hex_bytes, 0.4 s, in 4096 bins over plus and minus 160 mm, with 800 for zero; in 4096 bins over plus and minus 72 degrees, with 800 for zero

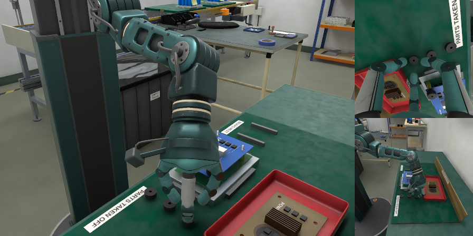R 20 364 390, 0 100 0, 8 0 100, 37, tips 0 -27 153, 23 13 152, -23 13 152. Base. Camera 428, 0 46 89, 100 0 0

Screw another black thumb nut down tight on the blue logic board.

8018078B17FB7F863FC08800800800800800800800800800800800800
